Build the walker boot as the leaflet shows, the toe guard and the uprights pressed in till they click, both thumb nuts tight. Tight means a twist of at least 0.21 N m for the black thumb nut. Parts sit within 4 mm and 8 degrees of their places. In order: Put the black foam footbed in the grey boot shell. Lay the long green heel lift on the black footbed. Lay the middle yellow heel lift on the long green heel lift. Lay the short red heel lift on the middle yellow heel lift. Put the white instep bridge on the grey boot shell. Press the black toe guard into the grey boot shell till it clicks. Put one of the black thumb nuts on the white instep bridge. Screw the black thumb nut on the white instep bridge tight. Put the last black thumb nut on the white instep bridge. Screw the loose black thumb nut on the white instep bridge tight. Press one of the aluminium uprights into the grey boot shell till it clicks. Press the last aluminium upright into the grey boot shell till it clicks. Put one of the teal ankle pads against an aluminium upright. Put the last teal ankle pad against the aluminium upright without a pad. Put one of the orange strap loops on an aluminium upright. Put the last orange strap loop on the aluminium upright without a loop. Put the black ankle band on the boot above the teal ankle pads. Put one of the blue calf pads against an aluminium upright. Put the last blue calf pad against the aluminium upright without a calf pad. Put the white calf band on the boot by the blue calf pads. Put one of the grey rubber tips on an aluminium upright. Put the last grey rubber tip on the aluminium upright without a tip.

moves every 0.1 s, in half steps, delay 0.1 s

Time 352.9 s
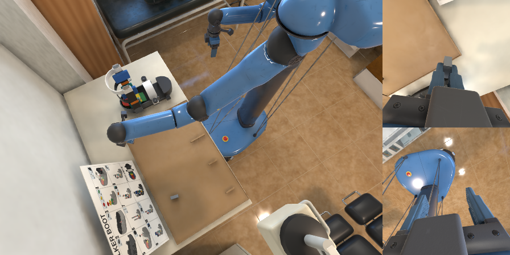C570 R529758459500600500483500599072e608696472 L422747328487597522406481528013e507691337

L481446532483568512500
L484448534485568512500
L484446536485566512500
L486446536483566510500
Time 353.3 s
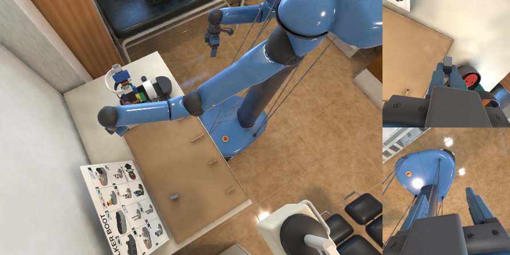C570 R529758459500600500483500599072e608696472 L418735335487598516435479573013e503689342

L488446537483568508500
L490446537483568508500
L490444537483568508500
L494446541485568508500
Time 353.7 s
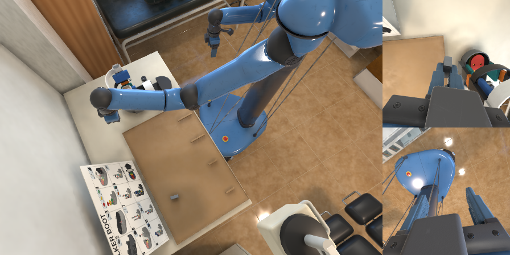C570 R529758459500600500483500599072e608696472 L415723343487599510481488598013e500686347

L494446541485568508500
L496452541483568506500
L496462541482566504500
L496474543482566504500
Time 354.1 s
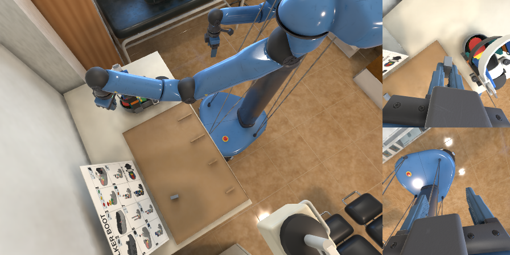C570 R529758459500600500483500599072e608696472 L414712352486599504533501594013e497683352

L496482543483568506500
L496488543482568504500
L498492542482568502500
L498492542482568502500
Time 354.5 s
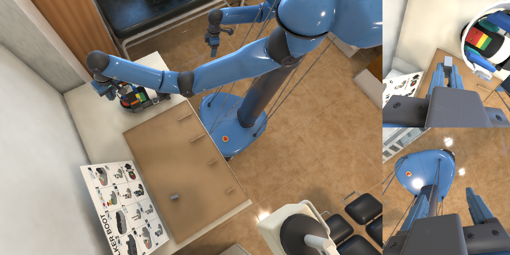C570 R529758459500600500483500599072e608696472 L413708362483599498575514564013e497682359

L498492542480568502500
L498490542480566502500
L501490544480566502500
L503490544480568500500
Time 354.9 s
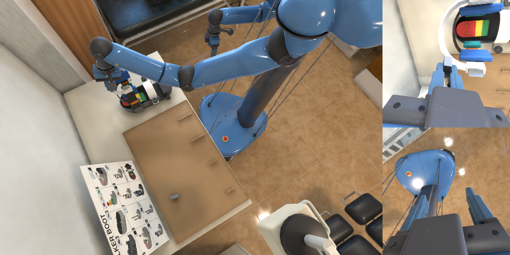C570 R529758459500600500483500599072e608696472 L413706371480598493597521516013e497682365

L503492544480568498500
L503490544480566498500
L502490542478566498500
L505490544478566498500
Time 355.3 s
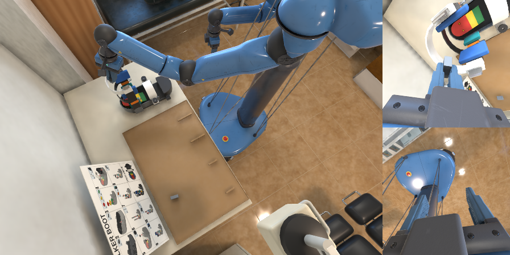C570 R529758459500600500483500599072e608696472 L414705381476596489591518462013e498682371

L505488544478566498500
L506488542478562498500
L506490538479558496500
L505494528484544498500
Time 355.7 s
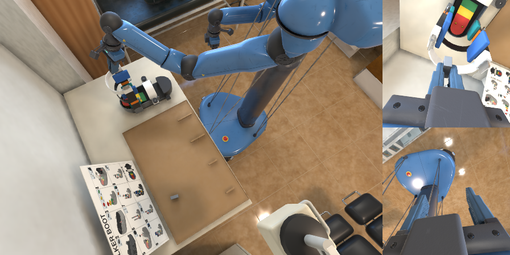C570 R529758459500600500483500599072e608696472 L415702391471595485562507422013e500682377

L504496518490526499500
L503498508496512498500
L500498502
L500498500500500500500
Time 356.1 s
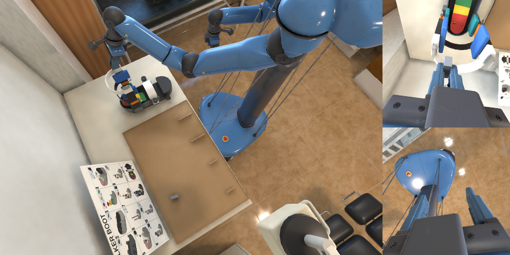C570 R529758459500600500483500599072e608696472 L415701394470594484547500412013e500682380

hold
L498500502
L492506515
L487510528500502500500
L485510530
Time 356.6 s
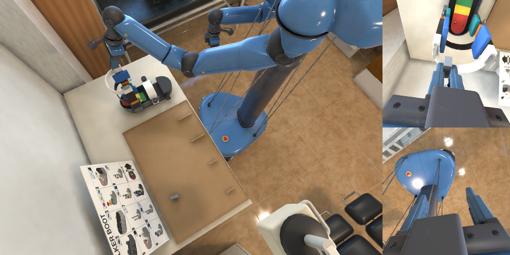C570 R529758459500600500483500599072e608696472 L414702395470594484547500412013e500681381

L487508528
hold
L498500504
hold
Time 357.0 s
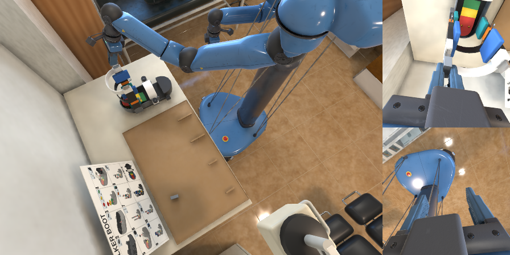C570 R529758459500600500483500599072e608696472 L412704401470594484546500411013e499679383

hold
hold
L500504500
L500508500
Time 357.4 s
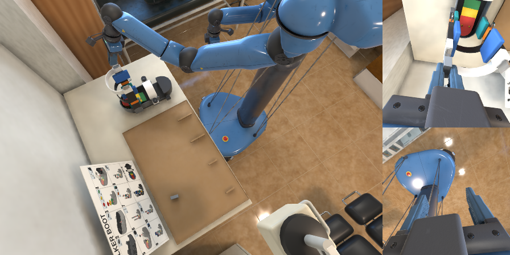C570 R529758459500600500483500599072e608696472 L412704401470594485546500411013e499679383

L500510500
L502510500
L502510500
L500510500
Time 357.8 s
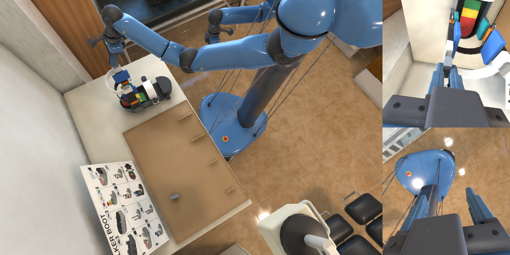C570 R529758459500600500483500599072e608696472 L412706401470594484546500411013e499679383

L500512500
L500512500
L500510500
L500508500
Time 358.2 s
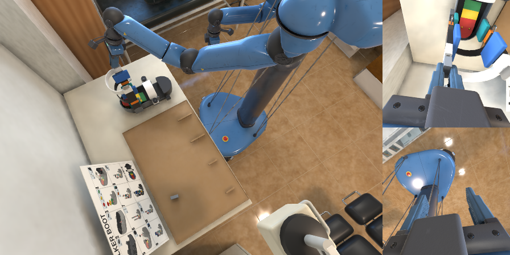C570 R529758459500600500483500599072e608696472 L412708401470594484546500411013e500680383

L500504500
L500502500
hold
hold
L500500500500500500514
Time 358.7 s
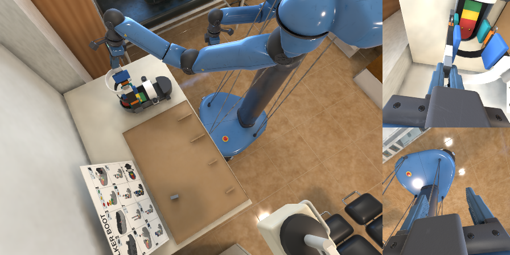C570 R529758459500600500483500599072e608696472 L412710401470594484546500411013e500681383

L500500500500500500513
hold
hold
hold
hold
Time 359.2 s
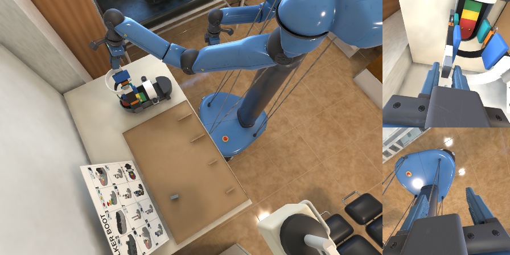C570 R529758459500600500483500599072e608696472 L412710401470594484546500411026e500681383

L500498500
L500492500
L500484498
L500470496500498500500
L499458488498496500528
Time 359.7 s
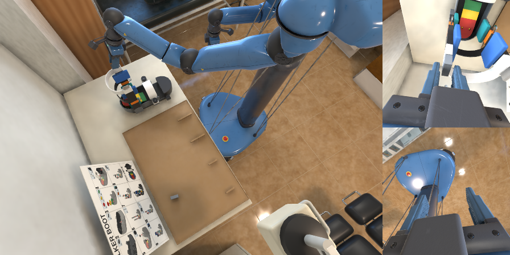C570 R529758459500600500483500599072e608696472 L412708401470594484546500411026e500680383

L498462466498490502500
L498476442496484502500
L497500414494476503500
L498522390492470503500
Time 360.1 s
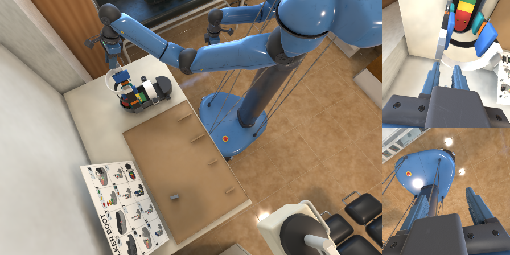C570 R529758459500600500483500599072e608696472 L411700393470593481553499415026e498679381

L505532379490466503500
L509534376490464503500
L515536378490464505500
L521534377488466505500
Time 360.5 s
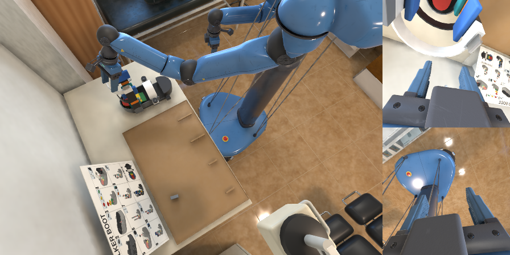C570 R529758459500600500483500599072e608696472 L412707368474591468572496431054e499684371

L529532378488466505500
L535532378488464505500
L540534381488466503500
L544536385488466503500
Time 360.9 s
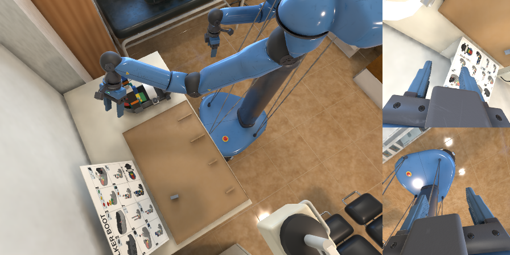C570 R529758459500600500483500599072e608696472 L418714340481587454588495453054e504691361

L550540388486468503500
L555546394486468503500
L560552399486470503500
L564554403486470503500
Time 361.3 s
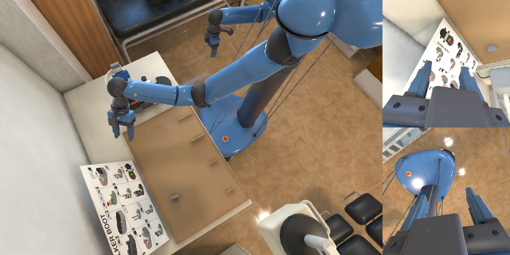C570 R529758459500600500483500599072e608696472 L429724315492582443597494478054e511697353

L568554406486472503500
L573554410486472501500
L579552415486472501500
L584550419486474503500
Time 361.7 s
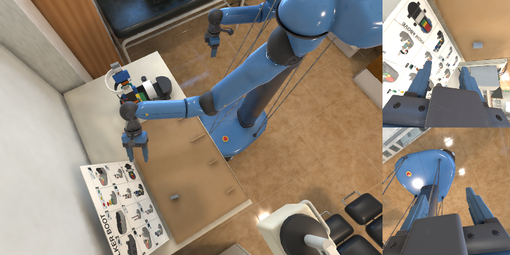C570 R529758459500600500483500599072e608696472 L444736294504576435600495500054e520703347

L588550424484476504500
L591550428486476501500
L583552431488480501500
L571556434490484501500
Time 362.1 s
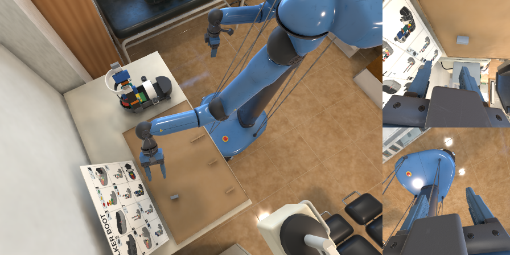C570 R529758459500600500483500599072e608696472 L464747277516569429598498520054e530708344

L556558438492490501500
L538556444496494500500
L522544457
L509528473
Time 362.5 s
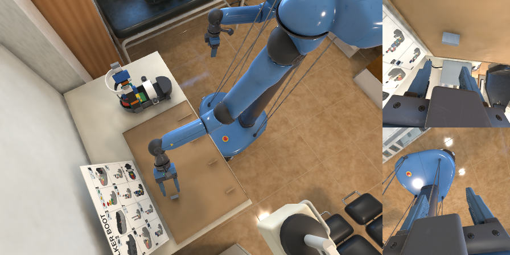C570 R529758459500600500483500599072e608696472 L476760262522565427596500529054e535709340

L503512488
hold
hold
hold
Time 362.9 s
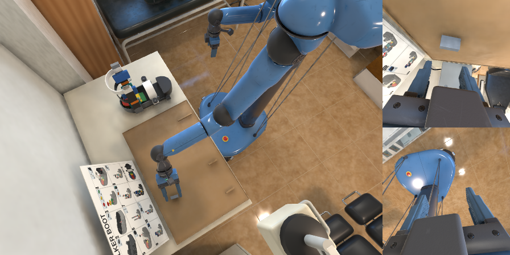C570 R529758459500600500483500599072e608696472 L478764259522565427596500529054e534709338

hold
L500522500
L500546500500498500500
L500552500
L500546500
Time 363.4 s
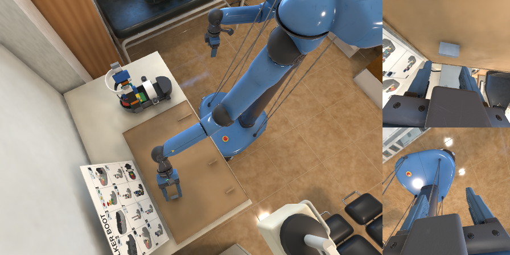C570 R529758459500600500483500599072e608696472 L478769259523565427595500530054e532708337

L500532500500500500500
L500516502
hold
hold
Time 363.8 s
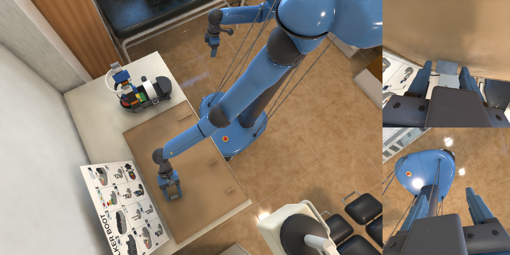C570 R529758459500600500483500599072e608696472 L478776259523565427595500530054e529706336

L502500500500500500460
L502500500500500500460
L500500500500500500460
L500500500500500500460
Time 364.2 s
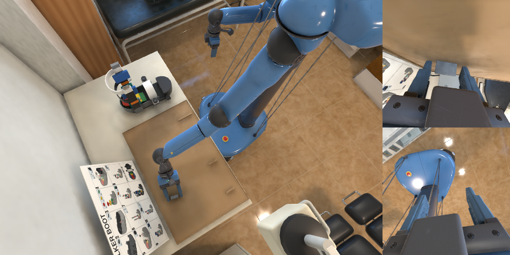C570 R529758459500600500483500599072e608696472 L478776259523565427595500530050e529706336

L500500500500500500462
hold
L500496500
L500486500
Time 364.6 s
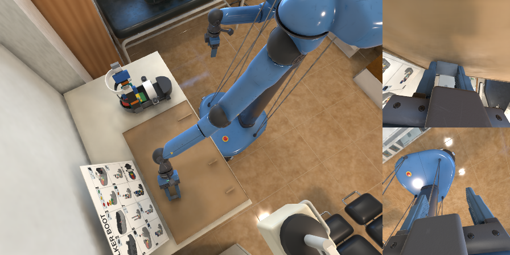C570 R529758459500600500483500599072e608696472 L478776259523565427595500530037e529706336

L500474500
L500458500
L500450500
L502456500
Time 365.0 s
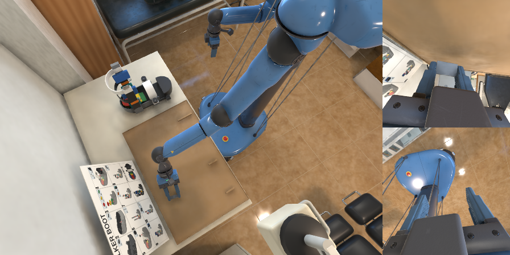C570 R529758459500600500483500599072e608696472 L478769259523565427595500530037e532708337

L500470500
L500486500
hold
hold
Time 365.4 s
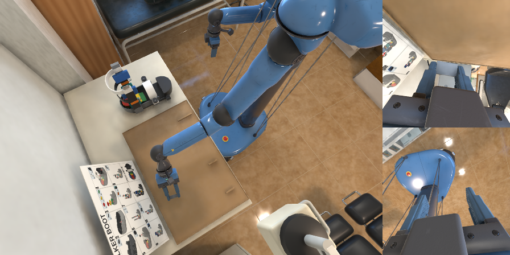C570 R529758459500600500483500599072e608696472 L478764259523565427595500530037e534709338

L487490505499490512500
L473478513501478528500
L462468520504468540500
L452462525505462548500
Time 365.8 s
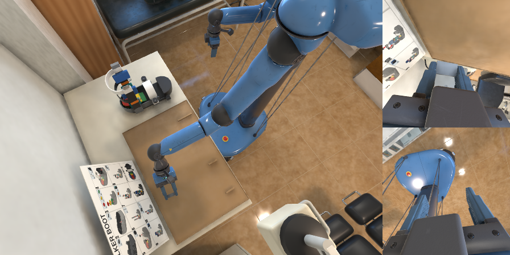C570 R529758459500600500483500599072e608696472 L474761261521568430590513540037e532708338

L447458530506460552500
L445456534507458551500
L442452538511456551500
L442450542513456551500
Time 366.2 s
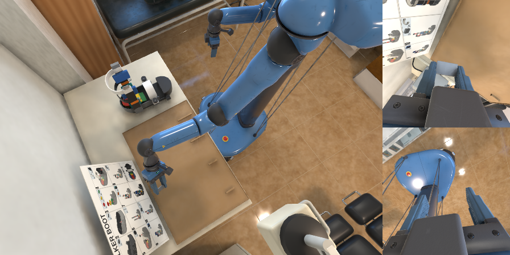C570 R529758459500600500483500599072e608696472 L462751268513578439562541567037e528706337

L443444546515454551500
L443442550519454550500
L441438555521454548500
L444434560523454546500
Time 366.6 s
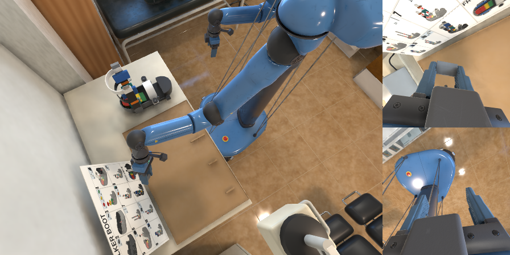C570 R529758459500600500483500599072e608696472 L449739279500588453517547587037e522703337

L445428566527452543500
L447426570531452541500
L452420574532454539500
L456418577536456534500
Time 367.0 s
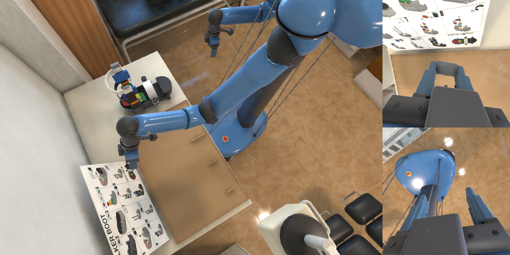C570 R529758459500600500483500599072e608696472 L437723294484594469471526592037e517699337

L461426583540456532500
L463440586541456528500
L467460590545456521500
L470476592548456517500
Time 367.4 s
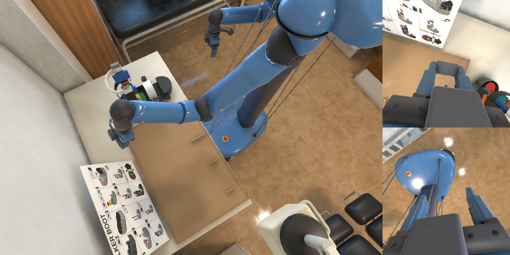C570 R529758459500600500483500599072e608696472 L428708312469595489439489578037e512695338

L472490594552456513500
L474498595553456508500
L480500597555456504500
L486496596556458498500
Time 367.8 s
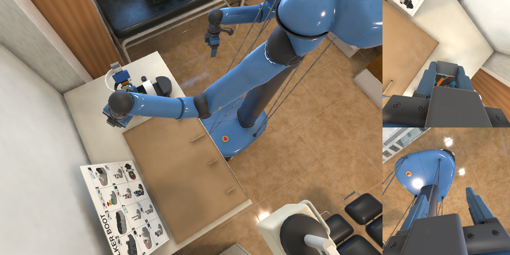C570 R529758459500600500483500599072e608696472 L422706333461591513419460543037e510695341

L490492598557460492500
L496490595557460488500
L500488593556462482500
L504486590556464478500
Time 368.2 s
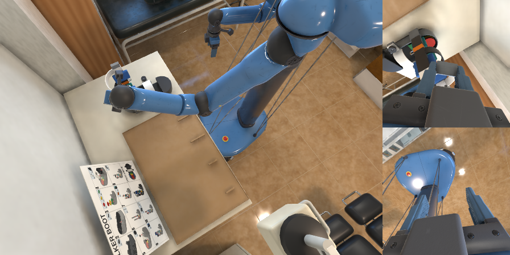C570 R529758459500600500483500599072e608696472 L421704355459583539410457497037e511697345

L507482586554466474500
L511482581551470472500
L511490569547476473500
L510500555538480476500
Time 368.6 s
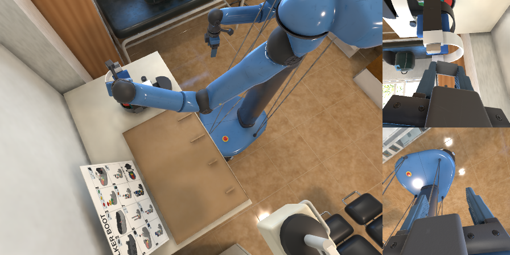C570 R529758459500600500483500599072e608696472 L422700371462572558409480465037e513698348

L506510534522488484500
L503516514511494493500
L500510504
L500504500
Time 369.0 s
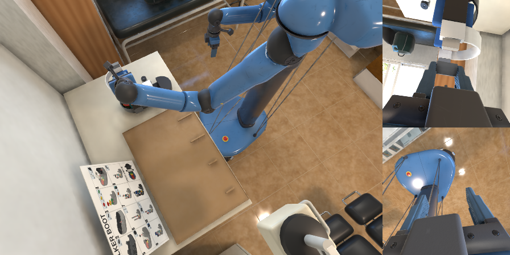C570 R529758459500600500483500599072e608696472 L424702380464565568411500453037e515700349

hold
hold
L509504487
L515508474500500498500
L515508474
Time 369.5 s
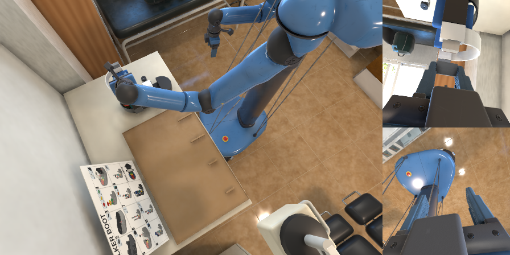C570 R529758459500600500483500599072e608696472 L424703379464565567412500453037e516701349

L514506478500502500500
L509504487
hold
hold
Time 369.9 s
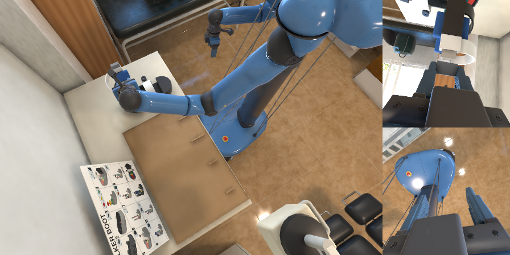C570 R529758459500600500483500599072e608696472 L427704374465565568411500454037e518702347

hold
hold
L500502500
L500506500
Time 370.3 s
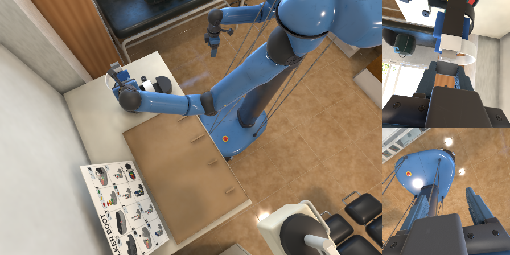C570 R529758459500600500483500599072e608696472 L427704374465565568411500454037e518702347

L500510500
L500510500
L500510500
L500510500
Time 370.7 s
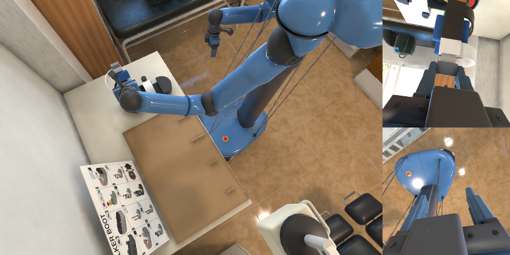C570 R529758459500600500483500599072e608696472 L427706374465565568411500454037e519702347

L500510500
L500510500
L500510500
L500510500
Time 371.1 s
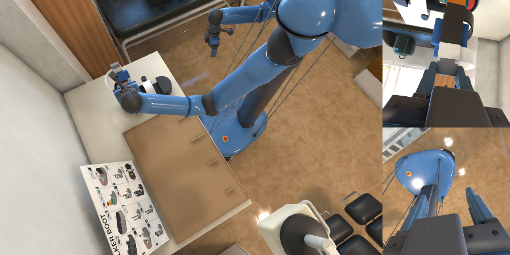C570 R529758459500600500483500599072e608696472 L427709374465565568411500454037e519703347

L502508500
hold
L500502500
hold
hold
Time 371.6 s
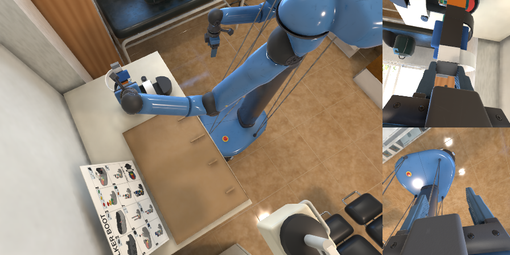C570 R529758459500600500483500599072e608696472 L427710374465565568411500454037e520703347

L500502500500500500515
L500502500500500500513
hold
hold
hold
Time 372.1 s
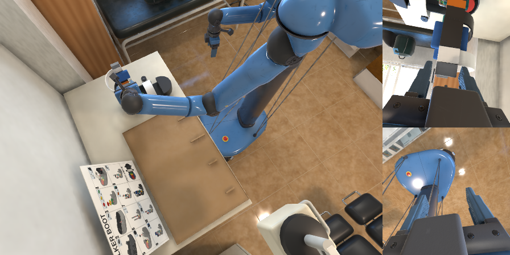C570 R529758459500600500483500599072e608696472 L427710374465564568411500454052e520703347

hold
L505488493
L512472479
L522456465500498500500
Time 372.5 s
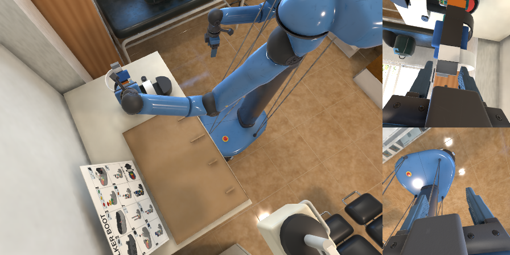C570 R529758459500600500483500599072e608696472 L428709373465564568411500454050e520703347

L536442460502498502500
L553434466504498504500
L570428476505496508500
L579428490507494509500
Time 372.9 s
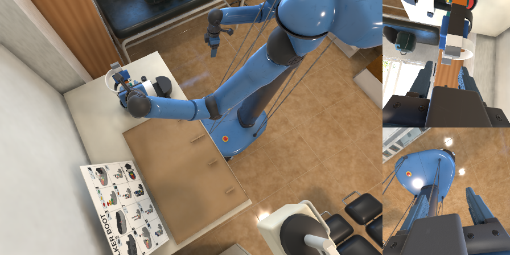C570 R529758459500600500483500599072e608696472 L437695365462562568412499452050e522704344

L586436499507494509500
L577448506507496507500
L555466506504498504500
L531482505502500502500
